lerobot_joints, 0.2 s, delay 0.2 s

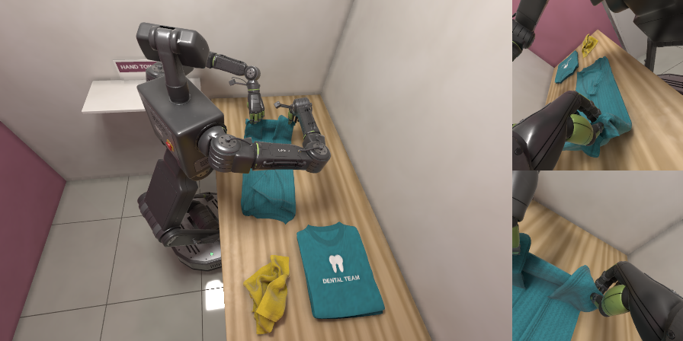R joints 78 34 -86 91 70 -51 17, 552 -63 149, -1 0 -100, 72 70 -1, 2, tips 17 43 122, 20 62 126, 4 58 125, -13 53 122, -28 54 109. L joints 75 38 -84 99 110 -69 -62, 396 63 151, 0 0 -100, 45 89 0, 0, tips 15 -44 121, 21 -59 126, 4 -59 125, -13 -53 123, -28 -55 109. Torso joints 465. Base. Camera -212 -620 1020, 40 40 -82, 77 -63 7
{"right_j1.pos": 77.7, "right_j2.pos": 34.0, "right_j3.pos": -86.4, "right_j4.pos": 90.9, "right_j5.pos": 69.9, "right_j6.pos": -51.3, "right_j7.pos": 16.5, "right_grip.pos": 2, "right_thumb_x.pos": 17.2, "right_thumb_y.pos": 43.1, "right_thumb_z.pos": 121.8, "right_index_x.pos": 19.9, "right_index_y.pos": 61.7, "right_index_z.pos": 126.0, "right_middle_x.pos": 3.7, "right_middle_y.pos": 58.0, "right_middle_z.pos": 125.0, "right_ring_x.pos": -12.9, "right_ring_y.pos": 53.2, "right_ring_z.pos": 122.1, "right_little_x.pos": -27.6, "right_little_y.pos": 54.2, "right_little_z.pos": 109.4, "left_j1.pos": 75.3, "left_j2.pos": 37.7, "left_j3.pos": -84.2, "left_j4.pos": 99.4, "left_j5.pos": 110.2, "left_j6.pos": -68.8, "left_j7.pos": -61.9, "left_grip.pos": 0, "left_thumb_x.pos": 15.0, "left_thumb_y.pos": -44.4, "left_thumb_z.pos": 121.4, "left_index_x.pos": 21.1, "left_index_y.pos": -59.0, "left_index_z.pos": 125.6, "left_middle_x.pos": 4.5, "left_middle_y.pos": -59.2, "left_middle_z.pos": 125.1, "left_ring_x.pos": -13.1, "left_ring_y.pos": -53.4, "left_ring_z.pos": 122.6, "left_little_x.pos": -28.0, "left_little_y.pos": -54.9, "left_little_z.pos": 108.8, "t1.pos": 465.1, "forward.pos": 0.0, "left.pos": 0.0, "turn_left.pos": 0.0}

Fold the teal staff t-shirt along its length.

{"right_j1.pos": 78.0, "right_j2.pos": 34.1, "right_j3.pos": -86.3, "right_j4.pos": 91.0, "right_j5.pos": 70.2, "right_j6.pos": -51.6, "right_j7.pos": 16.4, "right_grip.pos": 0, "right_thumb_x.pos": 20.8, "right_thumb_y.pos": 76.7, "right_thumb_z.pos": 101.3, "right_index_x.pos": 19.7, "right_index_y.pos": 35.1, "right_index_z.pos": 114.3, "right_middle_x.pos": 4.2, "right_middle_y.pos": 46.9, "right_middle_z.pos": 119.5, "right_ring_x.pos": -12.7, "right_ring_y.pos": 52.8, "right_ring_z.pos": 121.5, "right_little_x.pos": -27.5, "right_little_y.pos": 54.2, "right_little_z.pos": 109.4, "left_j1.pos": 75.5, "left_j2.pos": 37.7, "left_j3.pos": -84.0, "left_j4.pos": 99.7, "left_j5.pos": 110.3, "left_j6.pos": -68.9, "left_j7.pos": -61.4, "left_grip.pos": 0, "left_thumb_x.pos": 20.9, "left_thumb_y.pos": -77.2, "left_thumb_z.pos": 101.2, "left_index_x.pos": 19.6, "left_index_y.pos": -34.8, "left_index_z.pos": 114.4, "left_middle_x.pos": 4.6, "left_middle_y.pos": -46.7, "left_middle_z.pos": 119.5, "left_ring_x.pos": -12.8, "left_ring_y.pos": -51.9, "left_ring_z.pos": 122.1, "left_little_x.pos": -28.0, "left_little_y.pos": -53.9, "left_little_z.pos": 108.8, "t1.pos": 465.1, "forward.pos": 0.0, "left.pos": 0.1, "turn_left.pos": 0.0}
